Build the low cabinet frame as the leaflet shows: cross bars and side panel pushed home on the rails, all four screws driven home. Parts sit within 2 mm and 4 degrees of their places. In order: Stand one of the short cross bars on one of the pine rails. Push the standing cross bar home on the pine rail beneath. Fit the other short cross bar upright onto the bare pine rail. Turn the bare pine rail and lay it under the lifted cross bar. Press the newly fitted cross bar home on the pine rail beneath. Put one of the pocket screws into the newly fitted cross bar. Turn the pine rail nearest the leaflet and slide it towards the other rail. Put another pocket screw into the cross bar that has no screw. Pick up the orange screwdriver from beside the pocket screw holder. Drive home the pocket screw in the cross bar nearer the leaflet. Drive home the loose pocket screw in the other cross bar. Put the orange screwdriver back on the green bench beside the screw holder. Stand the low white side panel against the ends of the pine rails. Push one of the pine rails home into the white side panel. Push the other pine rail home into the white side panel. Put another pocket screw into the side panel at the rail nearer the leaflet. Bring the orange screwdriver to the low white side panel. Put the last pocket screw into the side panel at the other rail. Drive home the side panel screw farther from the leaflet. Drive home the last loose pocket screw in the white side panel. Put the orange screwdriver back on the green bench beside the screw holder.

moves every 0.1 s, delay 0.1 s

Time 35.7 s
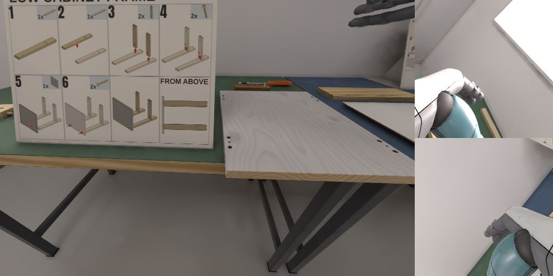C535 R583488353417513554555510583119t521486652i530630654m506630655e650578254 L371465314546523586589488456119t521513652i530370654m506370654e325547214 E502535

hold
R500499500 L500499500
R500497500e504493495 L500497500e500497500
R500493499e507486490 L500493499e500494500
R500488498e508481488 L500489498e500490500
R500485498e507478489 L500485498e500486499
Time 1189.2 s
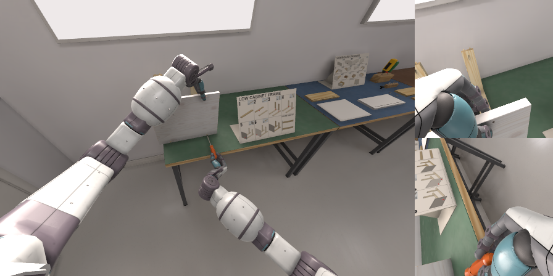C546 R509677387474501597571568518011t516543652i534570653m508578654e579655250 L494607434533594510526501403012t522455652i533422654m509422654e412603322 E502546

R497501501506499477500
R498500502506499476500e499497511
R499498502505499482500t509522493i497491497m500485494
Rt501507498i499496499m501496498
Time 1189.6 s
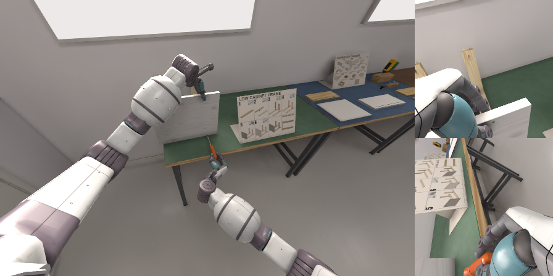C546 R509678386474502597585548522011t522543653i534573654m507576654e578654252 L494607434533594510526501403012t522455652i533423654m509422654e412603322 E502546

R498500501501499497500t496500500i500499500m500502500 Lt502479492
Rt496499499
Ri499500499m500502500
Rt499499500
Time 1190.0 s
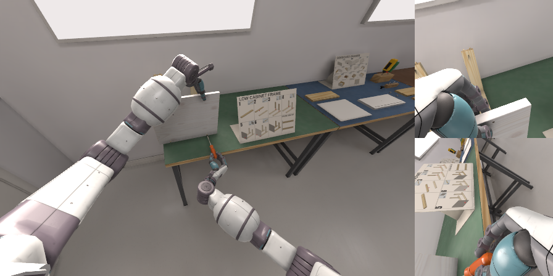C546 R509677387474502596589540523014t519541653i535573654m507578654e578654253 L494607434533594510526501403012t522455652i533423654m509422654e412603322 E502546

Rt500497500i500503500m500503500
R500500501t501492500i500509500m501507500
Rt502489500i500515501m502512500
Ri499512501m502512500
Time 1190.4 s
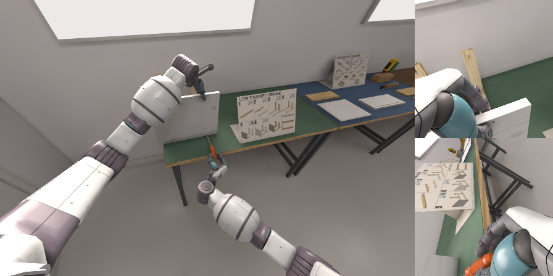C546 R509677387474501596589540524020t519538653i535576654m507582654e578654253 L494607434533594510526501403012t522455652i533423654m509422654e412603322 E502546

Rt502495501i499505501m502505500
Rm501499500
Rm500496500
Rm500496500
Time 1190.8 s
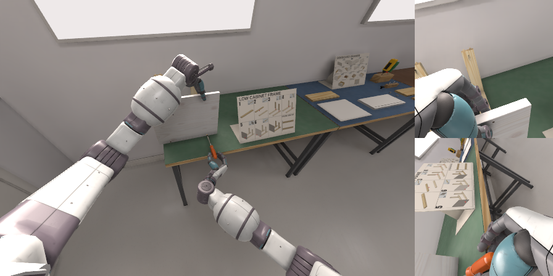C546 R509677387474501596588540524039t521529653i534587655m509591654e578654253 L494607434533594510526501403012t522455652i533423654m509422654e412603322 E502546

Rt500501500m500497500
hold
hold
R502501496506500479500t500498500i500502500m500501500
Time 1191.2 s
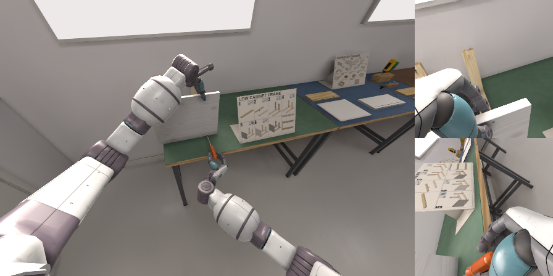C546 R509677387473501596588540524036t521530653i534586655m509587654e578654253 L494607434533594510526501403012t522455652i533423654m509422654e412603322 E502546

R503501491512499457500t500496500i500504500m500504500e505495512
R504502488515499445500e510493516
R504501489516499444500e513491518
R504502489516499444500e516490517
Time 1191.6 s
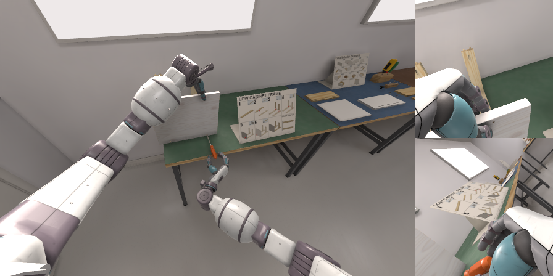C546 R510677383474502597595483526043t521526653i534590655m509590654e580652257 L494607433533594510526501403012t522455652i533423654m509422654e412603322 E502546

R504501489516498444500e521487518
R503501493515498445500e524484519
R502501498516498445500e526481521
R501501500516498444500
